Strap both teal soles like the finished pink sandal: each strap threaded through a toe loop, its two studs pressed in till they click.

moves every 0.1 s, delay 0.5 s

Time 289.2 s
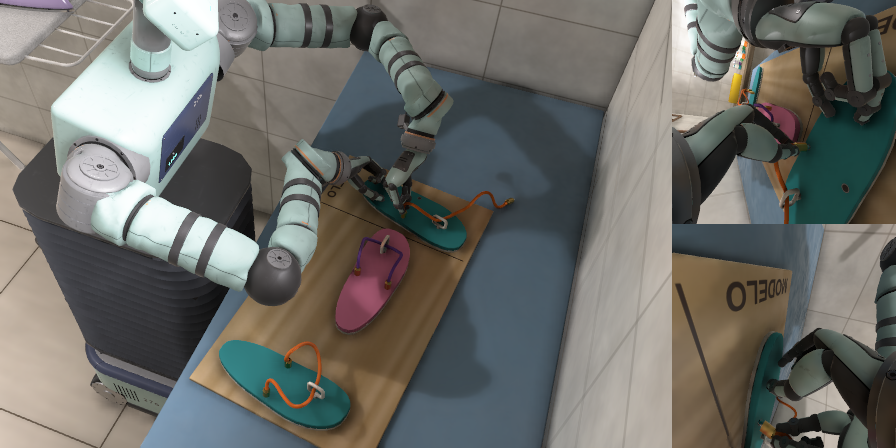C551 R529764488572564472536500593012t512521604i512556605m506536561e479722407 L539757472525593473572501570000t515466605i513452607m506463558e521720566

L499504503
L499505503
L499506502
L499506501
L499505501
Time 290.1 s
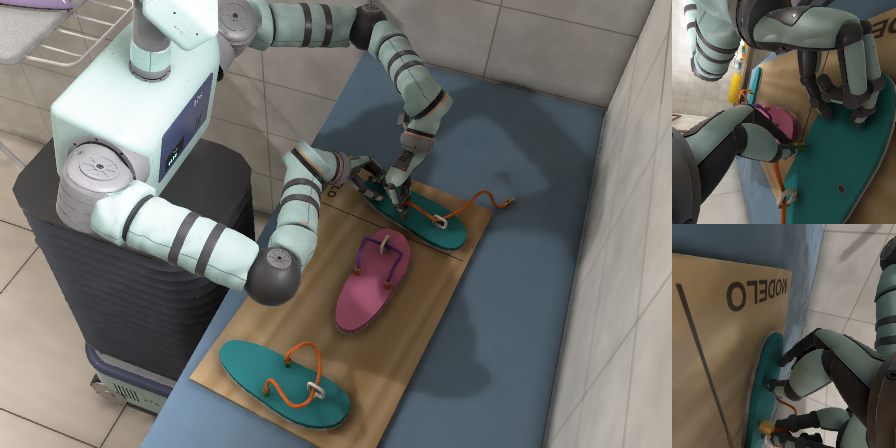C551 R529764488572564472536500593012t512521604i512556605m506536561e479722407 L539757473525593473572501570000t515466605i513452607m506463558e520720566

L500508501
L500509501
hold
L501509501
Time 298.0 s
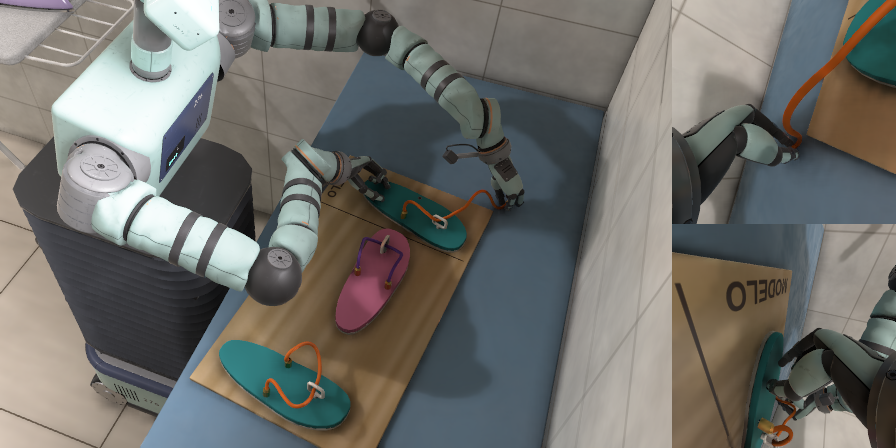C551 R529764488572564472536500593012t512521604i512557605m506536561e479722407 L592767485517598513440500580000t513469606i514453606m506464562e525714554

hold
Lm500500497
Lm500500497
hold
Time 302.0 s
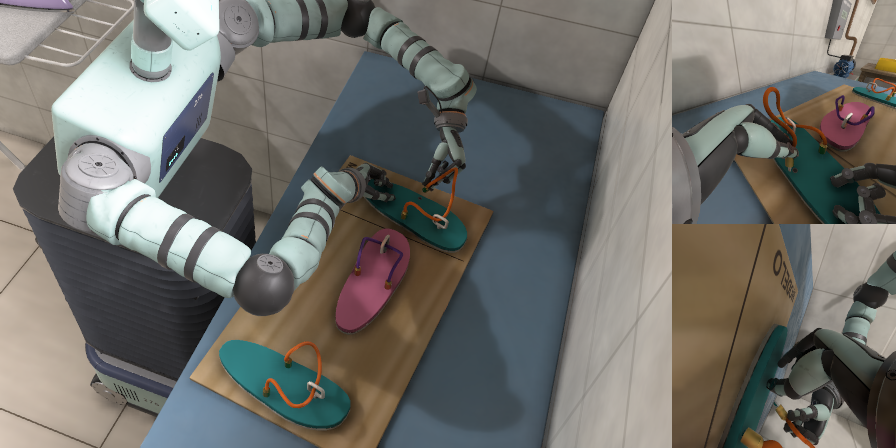C551 R532763488581558506493500600011t512522604i513555605m505537560e476714397 L551753485441564452436499577000t512467606i513452607m506462552e514721579

Lm500500502e500506497
Li502515495
Lm500500502
hold
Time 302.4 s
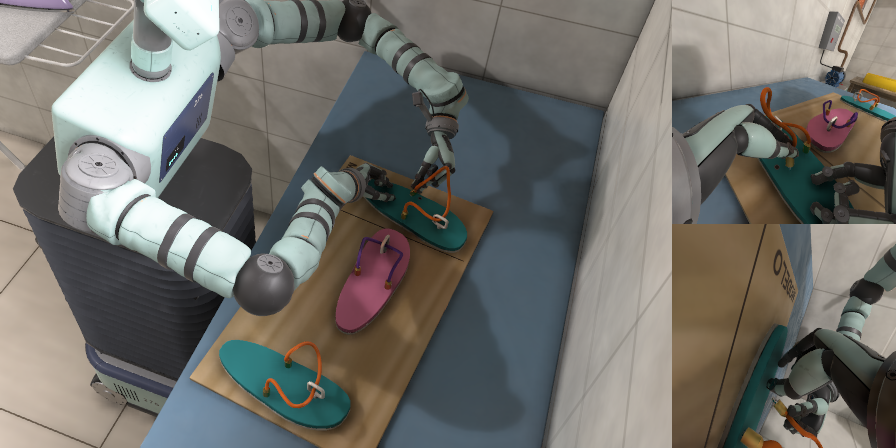C551 R532764488581558505493500600011t512522604i513556604m505537561e476714397 L546754484435556448437500578000t512466606i513452607m506462552e512725580

hold
L499498500501500499500
L500498499503500497500
L502498499505500494500
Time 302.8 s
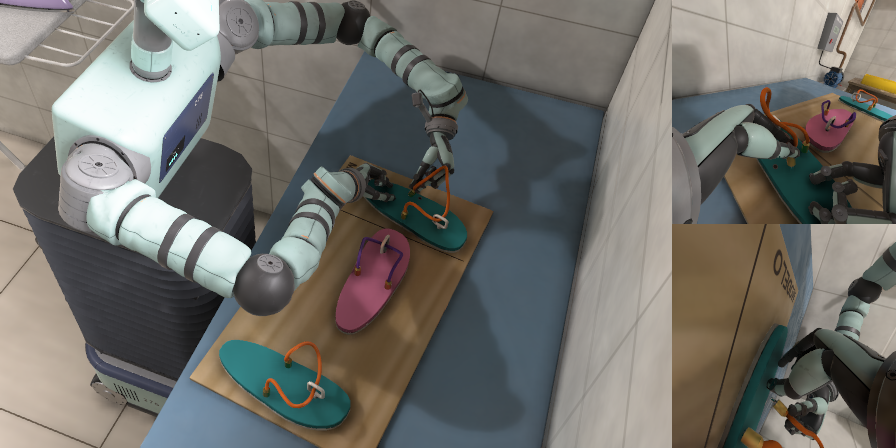C551 R532764488581558505493500600011t512522604i513556604m505537561e476714397 L546754484435556448438500578000t513467606i515453607m506463554e512727580

L504498499507499491500
L505497498508499490500
L505497498508500490500
L504497499506500491500
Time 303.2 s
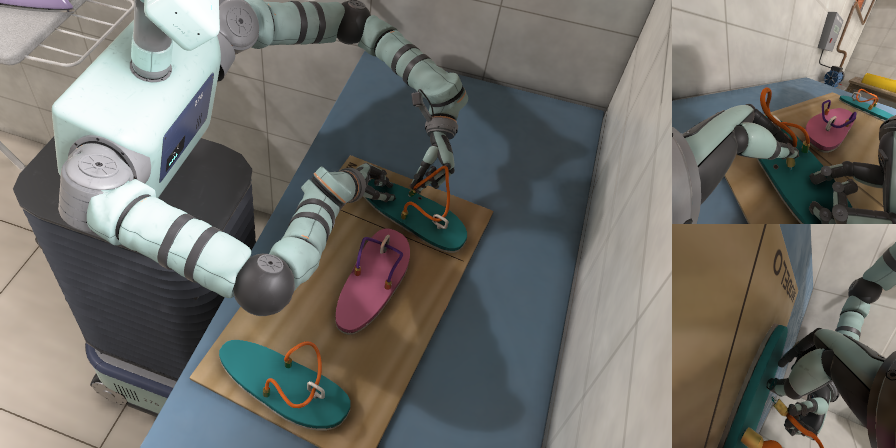C551 R532764488581558505493500600011t512522604i513556604m505537561e476714397 L546754484436557449438500578000t513467606i514453606m506463555e512727580

L502498499504500494500
L500498499503500497500
hold
L499499500
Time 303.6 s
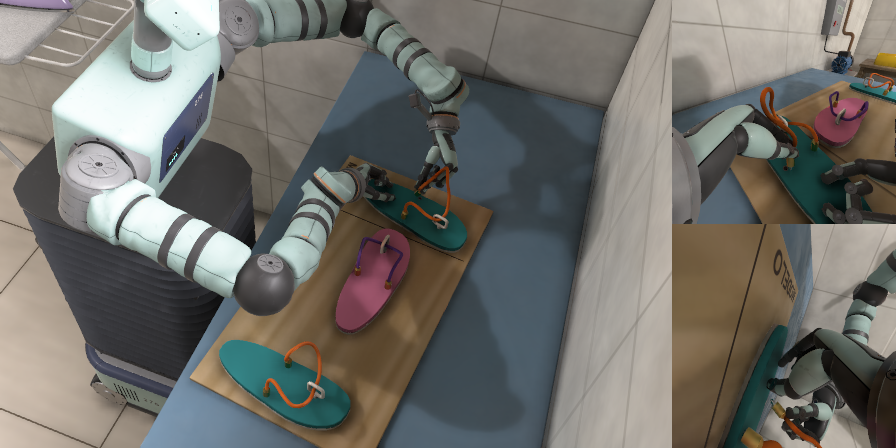C551 R532764488581558505493500600011t512522604i513556604m505537561e476714397 L549754484444570455437499578000t513467606i514453606m506463555e514722580

hold
hold
L498500498
L497501497500500499500
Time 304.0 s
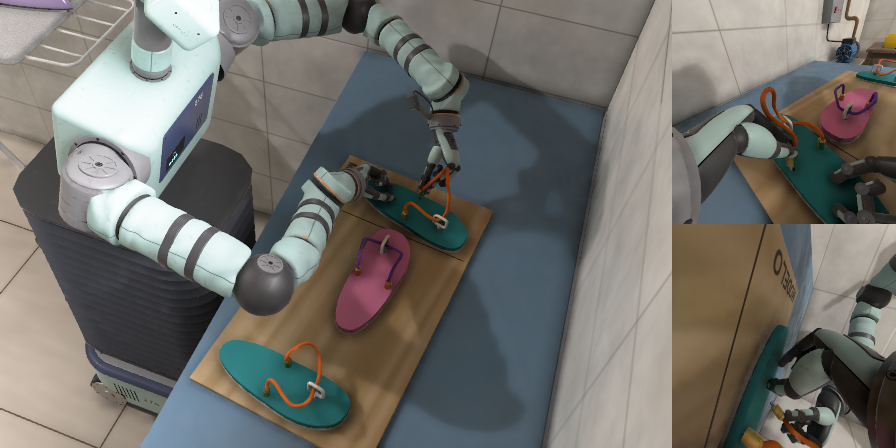C551 R532764488581558505493500600011t512523604i513556604m505537561e476714397 L550754484450576460437500578000t513467606i514453606m506463555e515719579

L497501496
L498501496
L498502498
L498502499
L499502500
L499502501
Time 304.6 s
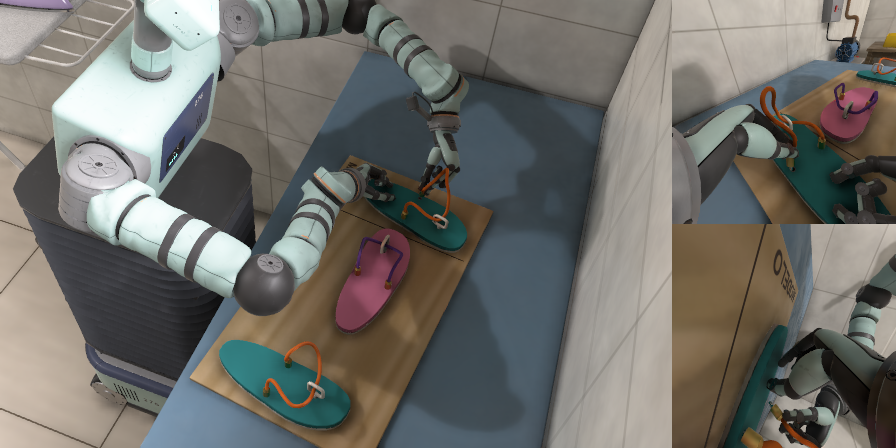C551 R532764488581558505493500600011t512523604i513556604m505537561e476714397 L550755483450577460437500578000t513467606i514453606m506463555e515719579

Lm500501501
hold
L499502500m500500502
hold
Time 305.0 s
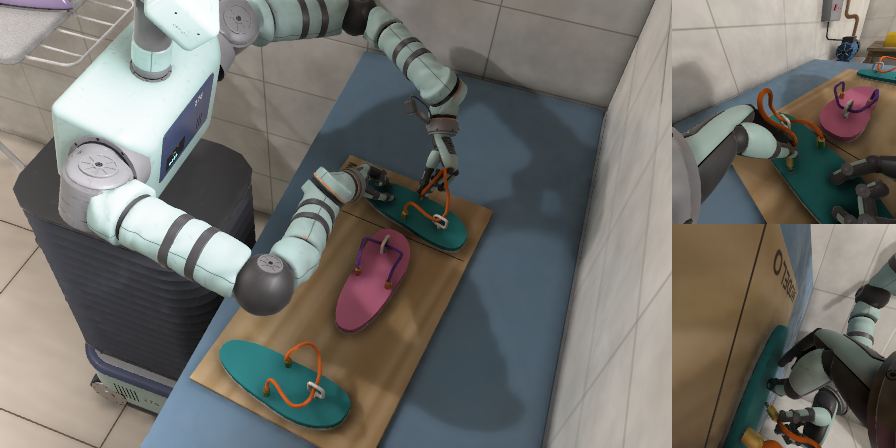C551 R532763488581558505493500600011t512523604i513556604m505537561e476714397 L549756482450577459437500578000t513467606i514453606m506463555e515720579

L499501501
Lm500500501
hold
L498501501
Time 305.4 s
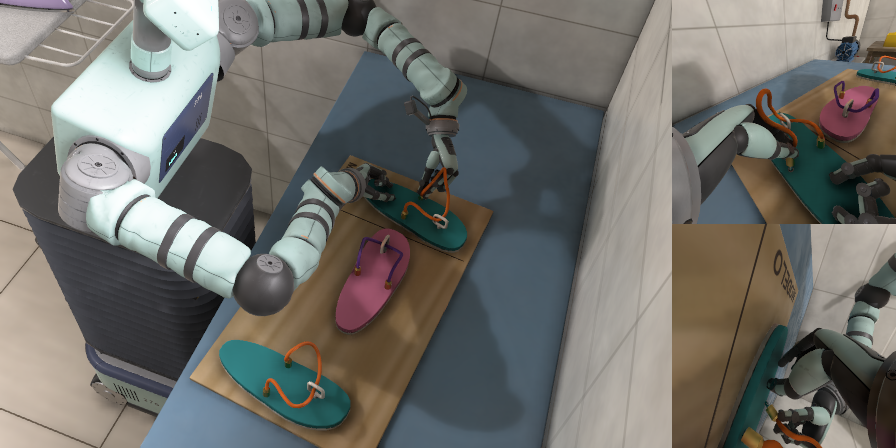C551 R532763488581558505493500600011t512523604i512556604m505537561e476714397 L549757482450577459437500578000t513467606i514453606m506463556e515720579

L498500502
L497500504501501499500
L497499506501501498500
L497500506502501498500
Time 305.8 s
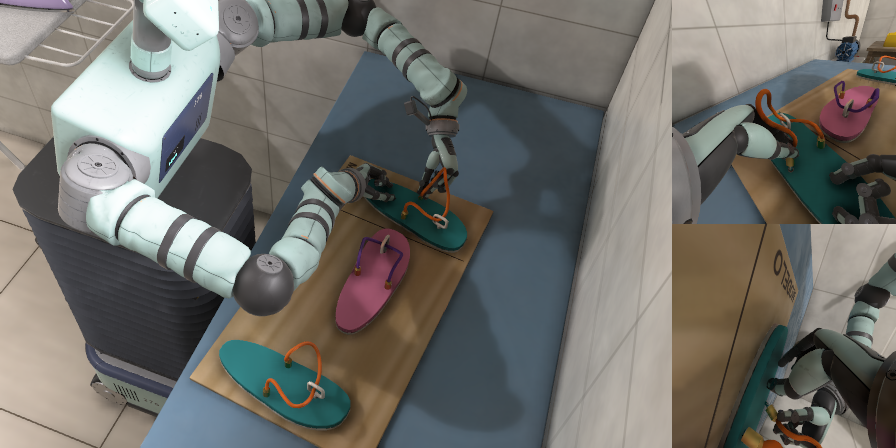C551 R532763488581558505493500600011t512523604i512556604m505537561e476714397 L549757482450577459437500578000t513467606i514453606m506463557e515721579

L497500506502500498500
L498500505502500498500i502515495
L498501503i502514495
L499501501501500499500i502515495
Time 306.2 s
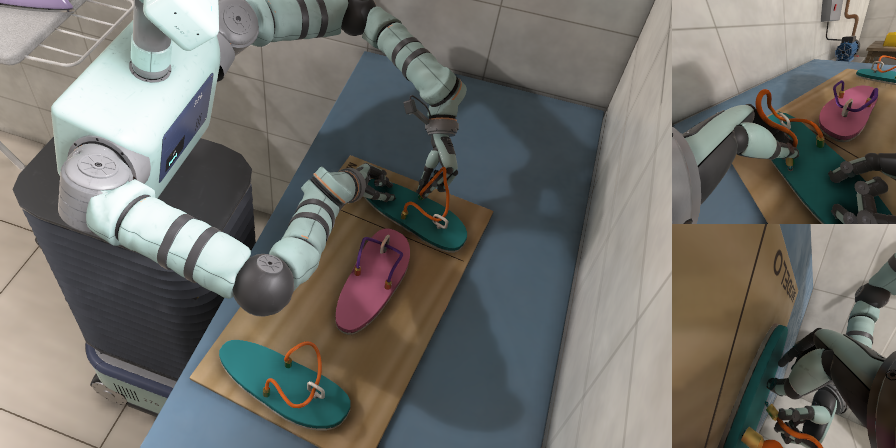C551 R532764488581558506493500600011t512523604i512556604m505537561e476714397 L549756483451577460437500578000t513467606i514453606m506463558e515720579

L499501501t500484495i502516494
Li502517494
Li503516494m500500499
Lt501487496i503515495
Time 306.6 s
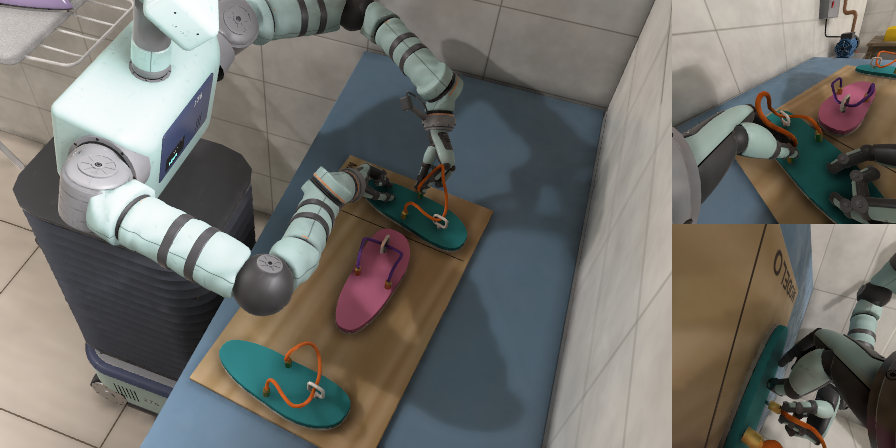C551 R532763488581558505493500600011t512523604i512556604m505537561e476714397 L548756485453579462438501578000t513467606i514453606m506463558e514719581

Lt501486496i502516495
Lt500485495i501517494
L499501500501500498500t500483494i501518493
L499501500503500497500
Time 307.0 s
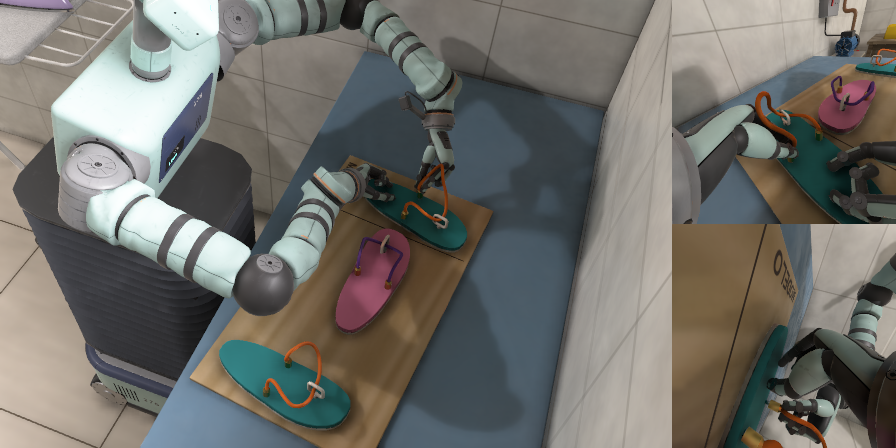C551 R532763488581558505493500600011t512523604i512556604m505537561e476714397 L548756486453580462437501578000t512467606i513452607m506463558e513718582

L499501500505500495500t501486496i503514496m500500501
L499502500506500493500i501514495
L498502500507500492500t499484495i500515494
L498501500507500491500t499487496i500514495
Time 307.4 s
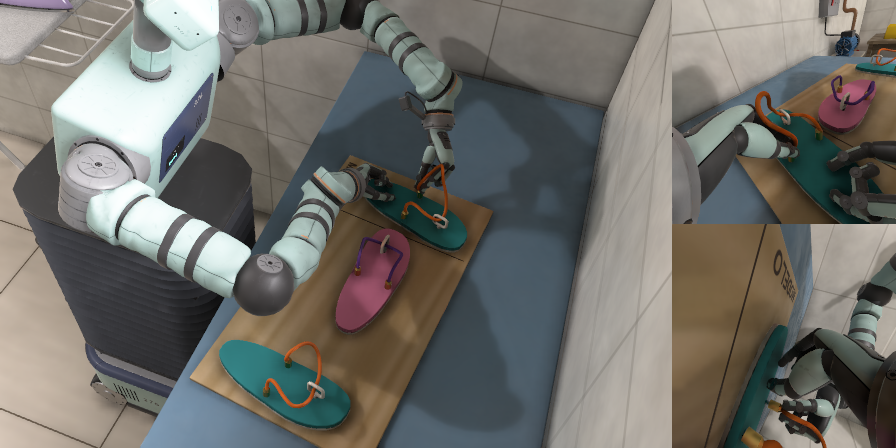C551 R532763488581558505493500600011t512523604i512556604m505537561e476714397 L548756486453580462437501578000t513467606i514453606m506463557e513719582

L498503499507500491500
L498503499507500492500m500500501
L498503500505500495500
L499503500504500497500
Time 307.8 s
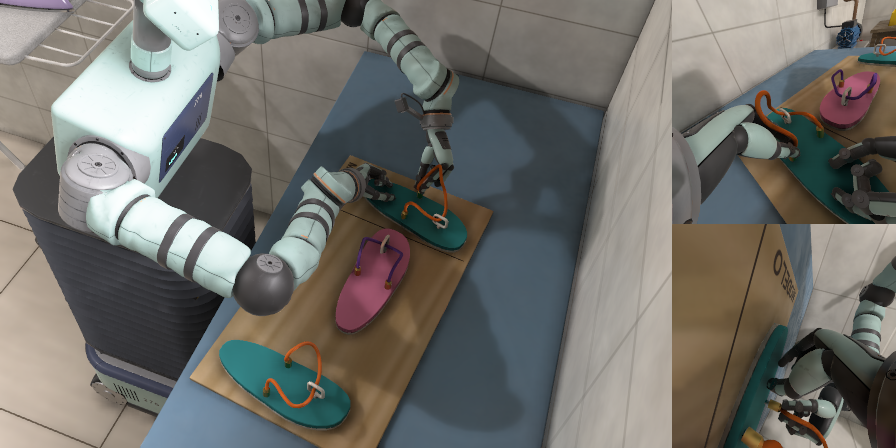C551 R532763488581558505493500600011t512523604i512556604m505537561e476714397 L548757486459585467437501578000t514467606i516453607m506463558e514716582

L500503501503500498500
hold
hold
hold
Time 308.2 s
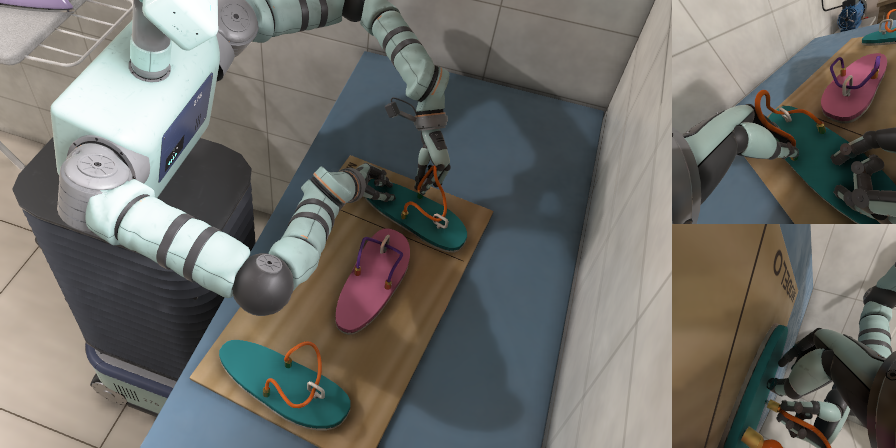C551 R532763488581558505493500600011t512523604i512556605m505537561e476714397 L548756485471592475438501578000t513466606i514452607m506463558e515713581

L500504502
L501504503
L501505503
L501506503
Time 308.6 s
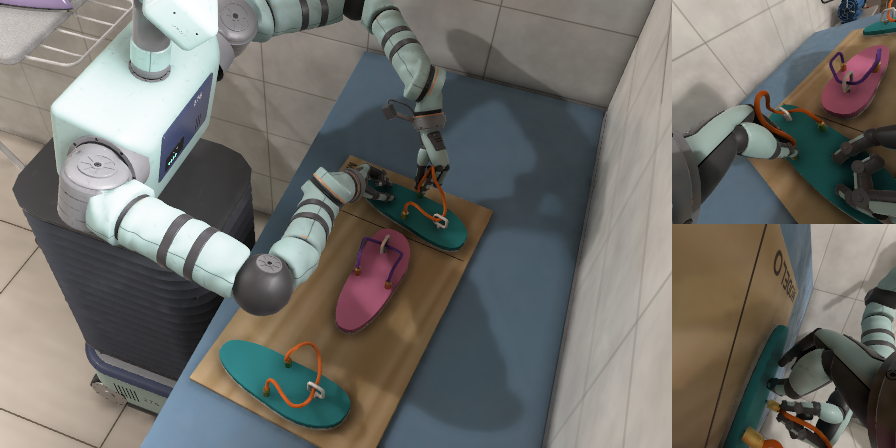C551 R532763488581558506493500600011t512523604i512557605m505537561e476714397 L548756485473594478438501578000t513466606i515452607m506463559e515712581

L501506503
L500507502
hold
L500507502
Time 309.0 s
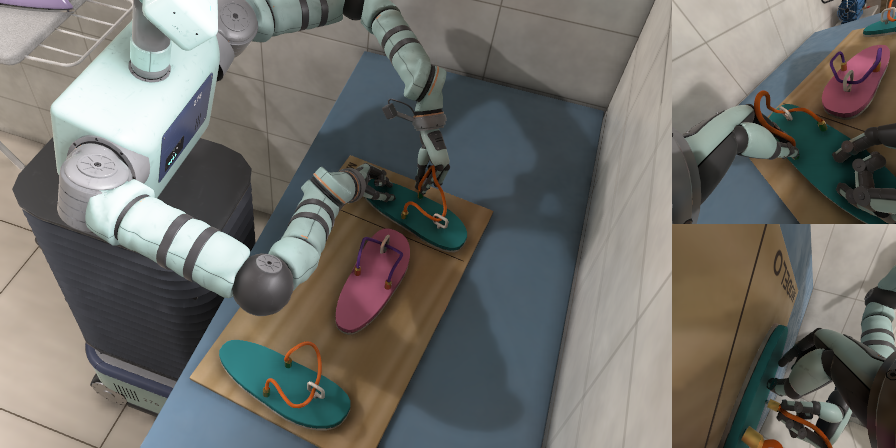C551 R532763488581558505493500600011t512523604i512557605m505537561e476714397 L548756486473594478438501578000t513466606i515452607m506463559e515712581

hold
hold
hold
hold
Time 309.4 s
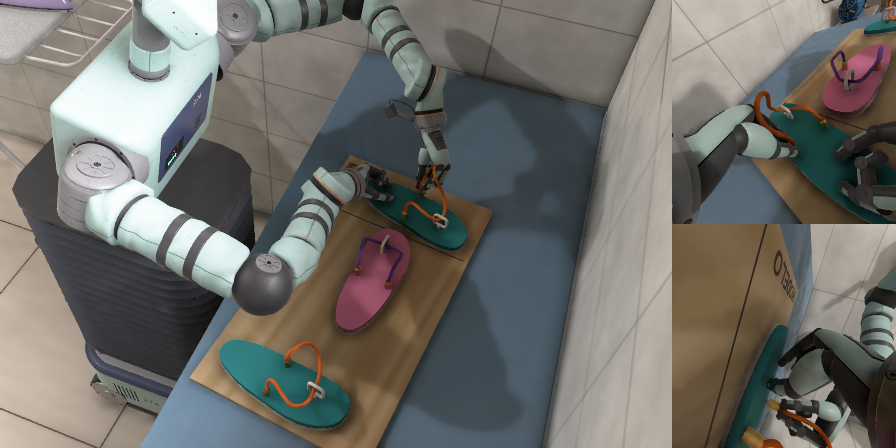C551 R532763488581558505493500600011t512523604i512557605m505537561e476714397 L549757486474594478438501578000t514466606i515452607m506463559e515712581

L499508502
L499509502
L499510502
L499511501
L499512501
L500510502
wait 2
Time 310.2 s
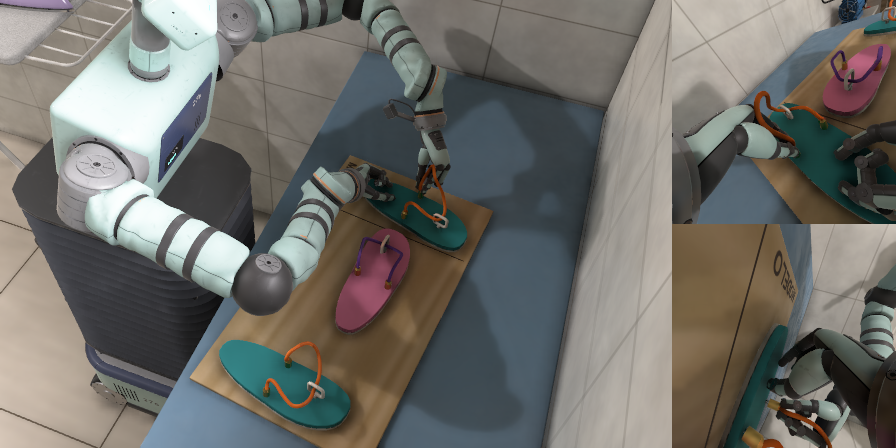C551 R532763488581558505493500600011t512523604i512557605m505537561e476714397 L549757486474594478438501578000t514466606i515452607m506463559e515712581

L500508502
L500507502
L500504502
L500501501
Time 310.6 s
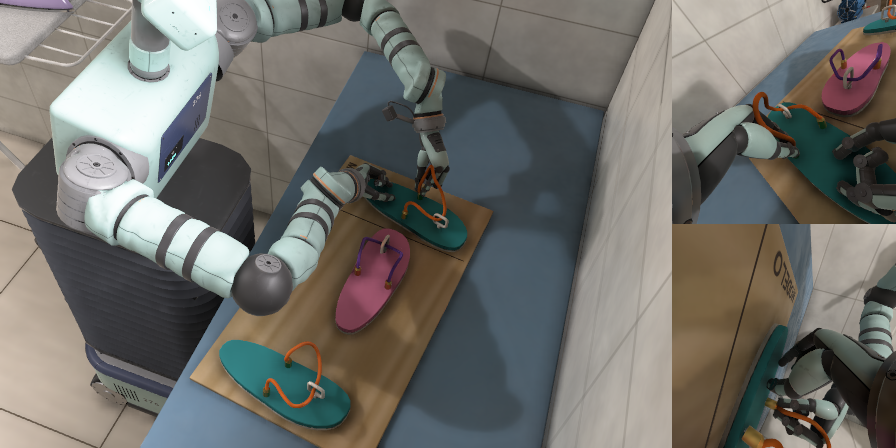C551 R532763488581558506493500600012t512522604i512557605m505537561e476714397 L548758486474594478438501578000t514466606i515452607m506463559e515713581

L499499501
L499497501
L499496500t500487496i501516495
L499496500t500485495i501517494
L499496500t501484495i503518494
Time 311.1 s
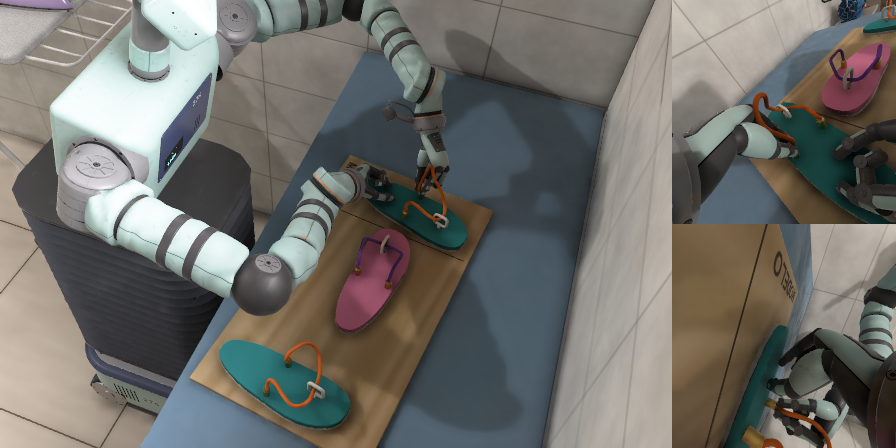C551 R532763488581558506493500600012t512522604i512557605m505537561e476714397 L548758486473594478438501578000t514467606i515452607m506463559e515713581

Lt501482494i503518493m500500499
Lt501481494i503519493
Lt499480493i499520492
Lt500479493i501522491m500500499
